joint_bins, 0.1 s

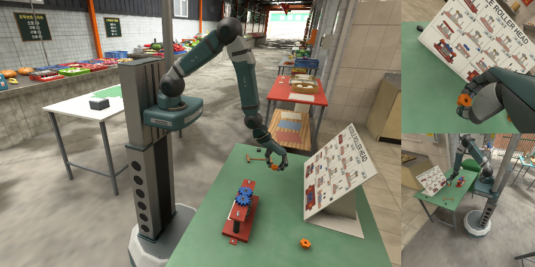R joints 0 42 123 -22 1, 557 16 97, 0 1 -100, 100 -1 0, 23, tips 16 30 123, 24 67 125, 7 68 125. Torso joints 729. Base. Camera 590 -863 652, -37 82 -44, 91 41 1

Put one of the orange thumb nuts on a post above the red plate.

137 122 136 126 129 20 128 128 128 128 129 128 127 129 128 128 128 128 128
